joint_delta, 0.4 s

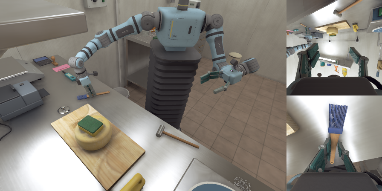R joints -5 68 61 80 -85 39, 230 -568 24, -8 19 -98, -92 -39 0, 20. L joints 30 12 100 78 -90 133, 462 60 248, 23 -91 -34, 97 25 -1, 90. Torso joints 462. Camera 1026 -328 639, -78 10 -62, 8 100 5

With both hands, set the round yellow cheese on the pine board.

R486529668523482776481 L501501498501500499500
